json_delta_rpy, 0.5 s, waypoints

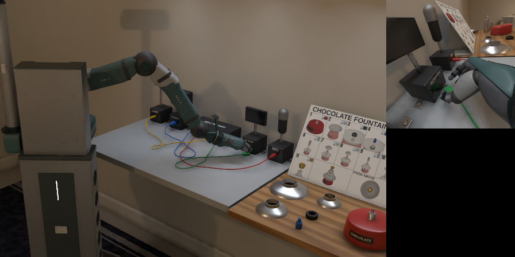R 176 -735 35, 60 -53 -60, -65 -76 2, 24, tips 15 20 124, 15 74 126, 7 44 74. Base. Camera -1898 -508 946, 93 0 -37, 0 -100 1

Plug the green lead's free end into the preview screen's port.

{"arm": {"position": {"x": -8.5, "y": 3.6, "z": -6.7}, "rotation": {"roll": 0.1, "pitch": 0.3, "yaw": -0.3}, "grip": 0.26, "thumb": {"thumb_x": 0.1, "thumb_y": -0.4, "thumb_z": 0.0}, "index": {"index_x": 0.0, "index_y": 0.3, "index_z": 0.0}, "middle": {"middle_x": 0.0, "middle_y": 0.0, "middle_z": 0.1}}, "base": {"forward": 0.1, "left": 0.0, "turn_left": 0.0}}
